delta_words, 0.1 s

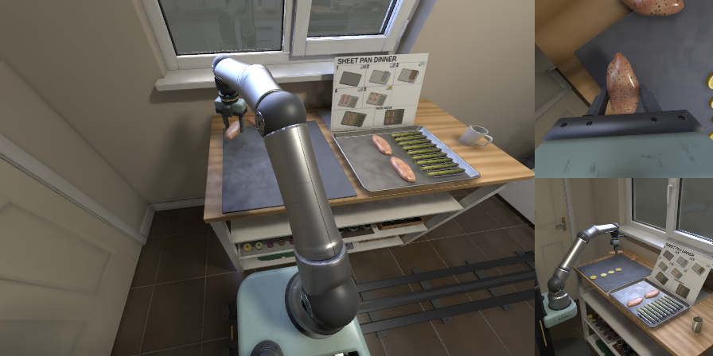R -136 444 634, 1 100 0, 96 -1 -27, 54. Base. Head -8 51. Camera 518, 0 77 63, 100 0 0

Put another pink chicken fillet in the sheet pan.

R right 51 up 15 near 5 ccw 2 close 4 B500500500
